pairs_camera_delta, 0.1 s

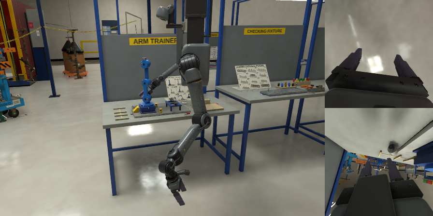R -216 -121 2266, -75 66 6, 44 56 -70, 48. L 114 499 1245, 44 86 28, -18 38 -91, 94. Base. Camera 1456, -2 -95 -31

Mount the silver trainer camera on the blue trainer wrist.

R: position x=+33 y=+28 z=+32 rotation rx=-3.3 ry=-3.2 rz=-4.5 | L: position x=+0 y=+0 z=+0 | base forward=+0 left=+0 turn_left=+0.0
